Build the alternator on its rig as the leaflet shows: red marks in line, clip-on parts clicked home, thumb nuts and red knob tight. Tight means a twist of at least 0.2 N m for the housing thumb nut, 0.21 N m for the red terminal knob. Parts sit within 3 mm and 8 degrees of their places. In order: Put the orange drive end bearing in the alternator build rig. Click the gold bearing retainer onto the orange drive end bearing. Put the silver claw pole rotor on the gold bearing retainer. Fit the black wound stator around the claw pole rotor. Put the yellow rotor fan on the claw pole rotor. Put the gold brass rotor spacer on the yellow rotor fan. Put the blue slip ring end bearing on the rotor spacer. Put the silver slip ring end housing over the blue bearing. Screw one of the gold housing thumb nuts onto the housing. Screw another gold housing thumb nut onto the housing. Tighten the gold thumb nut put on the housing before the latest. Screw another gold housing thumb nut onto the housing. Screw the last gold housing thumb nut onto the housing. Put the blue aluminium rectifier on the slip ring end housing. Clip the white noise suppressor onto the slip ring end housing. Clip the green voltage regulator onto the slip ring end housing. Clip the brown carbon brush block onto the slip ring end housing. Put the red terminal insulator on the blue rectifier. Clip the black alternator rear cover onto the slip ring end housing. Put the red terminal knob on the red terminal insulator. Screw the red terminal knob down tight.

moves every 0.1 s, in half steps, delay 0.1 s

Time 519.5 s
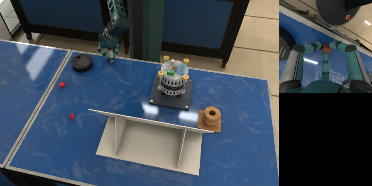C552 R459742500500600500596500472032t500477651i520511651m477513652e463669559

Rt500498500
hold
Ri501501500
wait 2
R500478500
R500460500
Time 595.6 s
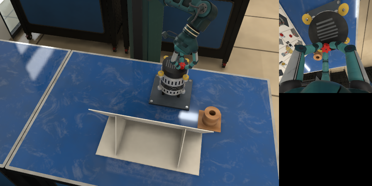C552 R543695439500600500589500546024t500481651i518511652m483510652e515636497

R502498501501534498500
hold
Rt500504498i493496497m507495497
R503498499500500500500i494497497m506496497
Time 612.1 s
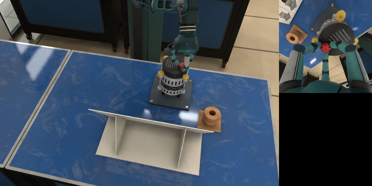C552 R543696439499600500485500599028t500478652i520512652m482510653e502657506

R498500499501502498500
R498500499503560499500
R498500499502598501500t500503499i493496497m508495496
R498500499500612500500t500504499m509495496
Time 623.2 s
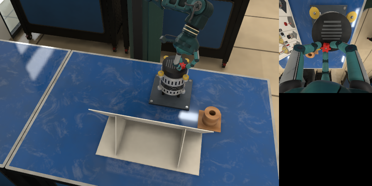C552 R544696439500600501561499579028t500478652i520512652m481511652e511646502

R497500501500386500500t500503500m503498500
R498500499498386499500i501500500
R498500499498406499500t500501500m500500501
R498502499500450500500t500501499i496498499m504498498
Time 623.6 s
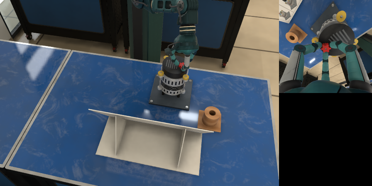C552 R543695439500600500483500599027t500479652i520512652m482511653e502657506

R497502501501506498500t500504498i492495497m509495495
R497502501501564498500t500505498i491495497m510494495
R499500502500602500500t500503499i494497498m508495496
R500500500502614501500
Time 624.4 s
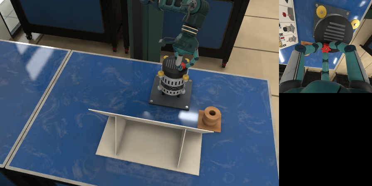C552 R543696439500600500561499580024t500481651i518511652m482510652e510647502

R500498500500550500500m510494495
R503498499500542500500t500502499i495497498m507496497
R503498499500540500500
R503498499500538500500t500504498i493496497m508495496
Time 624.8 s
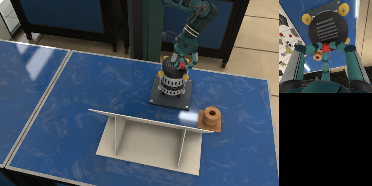C552 R543696439500600500589500546024t500481651i518511652m483510652e515635497

R500500500500526500500t500505498
R500498500500512500500t500506498i491495496m509494496
Rt500505498i493496497m508495496
Rt500503498i494497497m506496497
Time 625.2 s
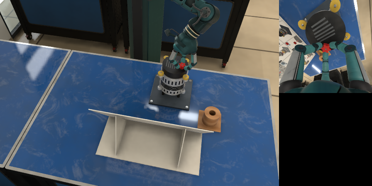C552 R543696439499600500596501528024t500481651i519511652m483510652e518623493

Rt500503499i495497498m505496498
Rt500501500i498499499m502498499
R502500501500498500500t500500501i501500500m499500500
R503500499500484500500t500499500
R503500499501466498500i501500500m499501500
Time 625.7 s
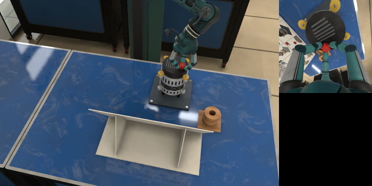C552 R543696439500600500596500529026t500480652i519511652m482511652e518623493

R499502502501456498500t500500499
R497500501500454500500
R499500502499454502500
R500500500500432500500
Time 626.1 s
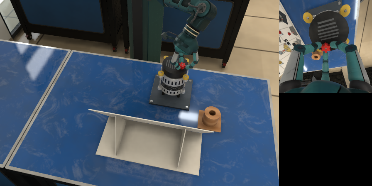C552 R543695439500600500581500558028t500478652i520512652m481511652e514638498

R500502500500406500500
R497502501498390499500
R497500501498386499500t500498501i500500501m501499500
R497500501500386500500t500499500i499500500m502499499
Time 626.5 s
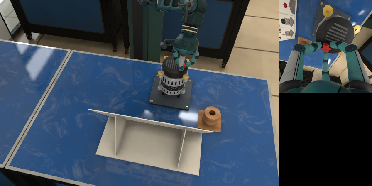C552 R543696439500600500526500597028t500479651i520512652m481511652e507651504

R498500499500390500500t500503499i495497498m506496497
R499500497500424500500t500507498i491495496m510494496
R498500499500472500500t500508497i490494495m511494495
R498500499501532498500t500505498
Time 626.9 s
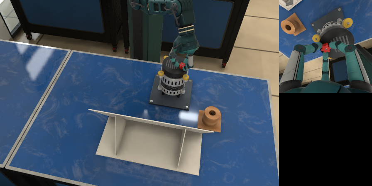C552 R543696439499600500465500594025t500480651i519511651m482510652e500658506

R498500499501582498500
R500500500500608500500i493496497
R500500500499614502500t500505498i491495496
R500500500499616502500
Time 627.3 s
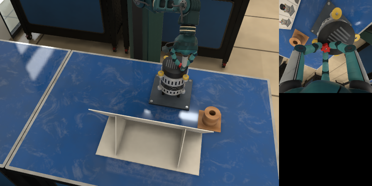C552 R543696439501600500510500600024t500481651i518510651m483510652e504655506

R500498500500614500500
R500498500500590500500
R500498500499560502500
R500498500500544500500t500504498i493496497m509495496
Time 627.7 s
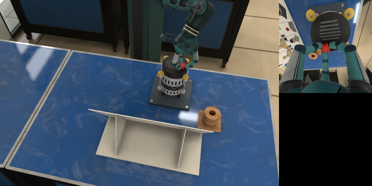C552 R543696439500600500580500560024t500481651i518511651m483510652e512642500

R501498498500540500500t500503499i494497498m508496497
R501500498502540501500i495497498m507497497
R500498500500536500500t500502499i496498498m504498498
R500498500500520500500t500501500i499499500m501500500
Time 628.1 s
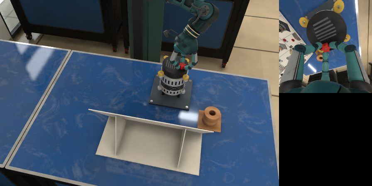C552 R543696439500600500593500538024t500480651i519511652m483510652e517630495

R500500500501500498500t500499500i500500499m499500500
R500500500501478498500
R500500500500462500500i500500499
R502500501500456500500
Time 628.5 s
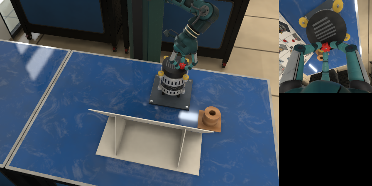C552 R543696439500600500592500539027t500479652i520512651m482510652e516630495

R499500502500454500500
R499502502500446500500i499499500
R500502500500422500500t500501499
R500502500500398500500
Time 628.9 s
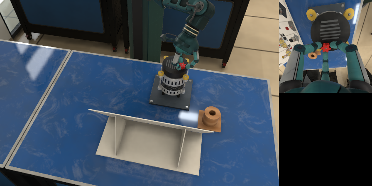C552 R544696439500600500571500571027t500478652i520512651m482511652e513642500

R497500501500388500500i498499500
R497500501498386499500t500497501i501501501m502499500
R497500501498386499500t500499500i498499499m502499499
R498500499498400499500t500503499i494497497m506496497
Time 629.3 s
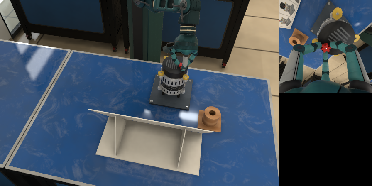C552 R543696439500600501508499600027t500478651i520512652m482510652e504655506

R498500499500442500500t500508498i490494496m511494495
R498500499500494500500
R498500499500554500500
R498500499503596499500t500504498
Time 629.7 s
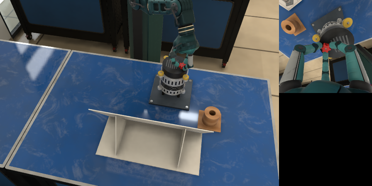C552 R543696439500600500469500595024t500481651i518511651m483510652e500658506

R498500499500612500500
R500500500499614502500
R500500500500614500500
R500500500500606500500
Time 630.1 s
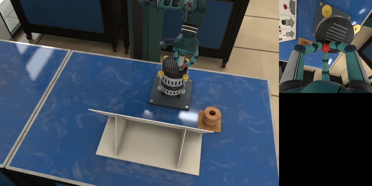C552 R543696439500600500548500588024t500480651i518511651m483510652e507651504

R500500500499580502500
R500500500499554502500
R500500500500542500500t500502499i494497497m507496497
R500500500501540498500i495497497m506497497
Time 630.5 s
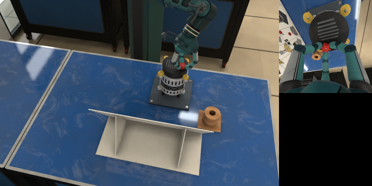C552 R543696439500600499584501554024t500480651i518511651m483510652e514638498

R501500498501540498500
R500500500500530500500i495497498
Rm505497498
hold
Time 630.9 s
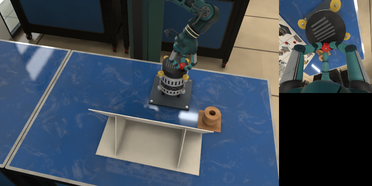C552 R543696439500600500595500530024t500480651i519511651m483510651e517626493

hold
Rt500502499i496498498m504498498
R500500500502496501500t500501500i499499500m501499500
R500500500500482500500t500499500i501500500m499500500
R500500500500466500500
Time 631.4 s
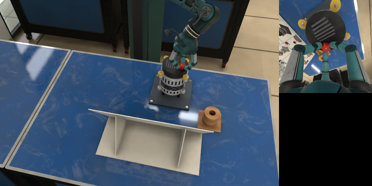C552 R543696439500600500595500531026t500479651i520511652m483510652e518625493

R501500503500456500500
R500498500500454500500t500501500m501500500
R500500500500450500500
R500502500500426500500
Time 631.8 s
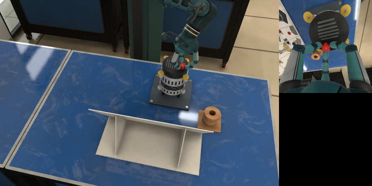C552 R543695439500600500581500559027t500478651i520512651m482510652e514638498

R499502502500402500500
R497500501500388500500t500501499i498499499
R497500501500386500500t500498501i501501501m499500500
R497500501500386500500t500501500i498499499m504498498
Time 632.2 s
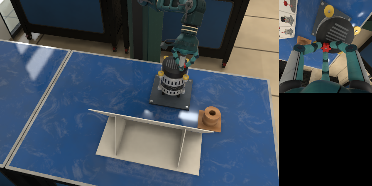C552 R544696439500600501532500595027t500479651i520512651m482510652e507652504

R498500499499394497500t500504499i494496498m508495496
R498500499499432497500t500507497i490494496m511493495
R498500499500482500500
R498500499502542501500
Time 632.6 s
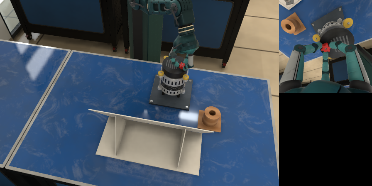C552 R544696439500600500464500593024t500480651i519511651m483510652e500658506

R498500499503590499500
R498500499500612500500t500503499i494497498m509495496
R498500499499614502500t500504499i493496497m510494496
R500500500499614502500m511494495
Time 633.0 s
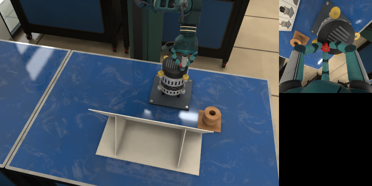C552 R543696439500600501525499597024t500480651i519511651m483510652e505654505

R500500500499610502500t500503499i494497497m509495496
R500500500499586502500t500502499i495498498m507496497
R500500500500558500500
R500500500500544500500i494497498
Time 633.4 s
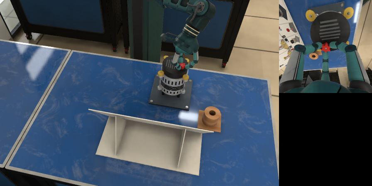C552 R543696439500600500578500563024t500480651i519511651m483510652e513641499

R498500499500540500500t500504498i493496497m508495496
R500500500500540500500i494497497m506497497
R499498502500532500500t500502500i497498499m503498499
R499498502500518500500t500501500i500500501m500500501
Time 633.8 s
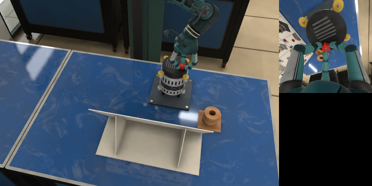C552 R543696439500600500593500536024t500479651i519511651m484509651e517629495

R499500502501496498500t500499500i501501500m499501500
R499500502501474498500
R499500502500460500500
R499500502500454500500
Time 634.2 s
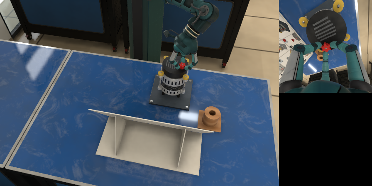C552 R543696439500600500593500537027t500478651i521512652m483510652e516631495

R499500502500454500500
R500500500500442500500
R500502500500416500500
R499502502500394500500t500501500m501499500
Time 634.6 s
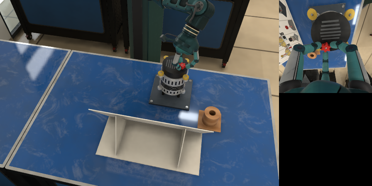C552 R544696439500600501568499573028t500478651i521512651m482510652e512642500

R497500501500388500500
R497498501498386499500t500498501i498499501m499501500
R498500499498386499500
R498500499498408499500i497498501
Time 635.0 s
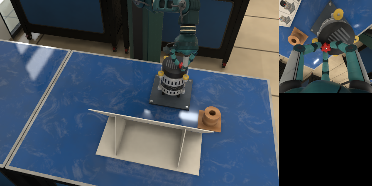C552 R543696439500600501503499600028t500478652i520512652m482511652e504655506

R498500499500452500500i496498500
R500500500501506498500t500502500i497498499m503498499
R500502500501564498500t500506498i494496496m508496497
R502502501500600500500t500509497i490494495m512493495
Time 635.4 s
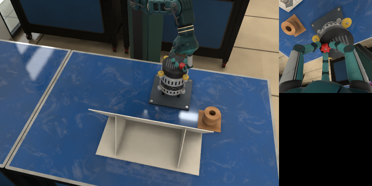C552 R543696439500600500473500596027t500478652i518510652m481511652e500658506

R503500499500614500500i491495495
R504498498500616500500
R502498497499616502500m509495496
R501498498499602502500
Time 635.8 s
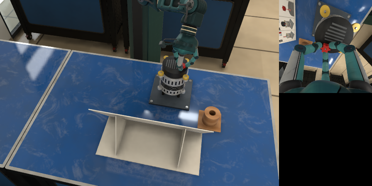C552 R543696439501600501551499586024t500480652i517510652m483510652e508651504

R498498499499574502500i490494495
R501498498501552503500
R501498498502544501500
R501498498500544500500
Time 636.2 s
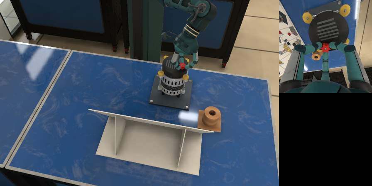C552 R543696439500600500586500551024t500480652i518510652m483510652e514638498

R498498499500542500500
R497498501500530500500t500506497i490494495m507497497
R499498502i489493495m507497497
hold
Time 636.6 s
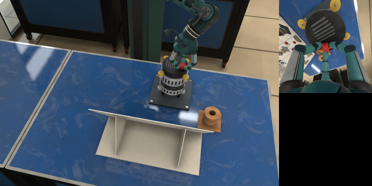C552 R543696439500600500596500529024t500480652i518511652m484509651e517626493

Ri489493495m507497497
Rt500505498i491494496m507498497
Rt500502499i496498498m503499499
R500498500500498500500t500499500i501500500m499500500
R501500498500484500500t500499500
R500500500500468500500t500499500i501500500
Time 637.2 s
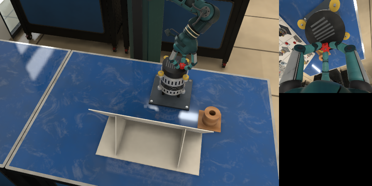C552 R543696439500600500596500529026t500479652i519511652m483510652e517626493

R500500500500458500500
R497500501500454500500
R497500501500452500500
R499502502500432500500t500501500
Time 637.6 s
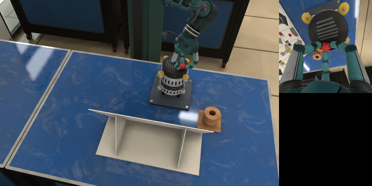C552 R543696439500600500584500554028t500477652i520512652m482510652e514638498

R500502500500406500500i499499499
R499502502500390500500
R497500501500386500500t500498501i501500500m500500501
R497500501498386499500t500501500i497499499m502499499
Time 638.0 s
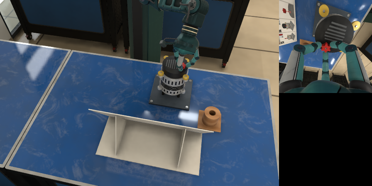C552 R544696439500600501536499593027t500478652i520512652m482510652e507651504

R498500499498390499500t500505498i493496498m506496497
R498500499498424499500t500508497i489494496m511494495
R498498499500470500500
R498500499500532500500
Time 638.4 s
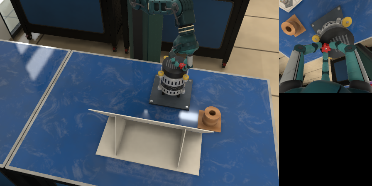C552 R543696439500600500465500594024t500480651i518511651m483510652e500658506

R498500499503582499500
R500500500500608500500m510494495
R501500498500614500500
R501500498499614502500
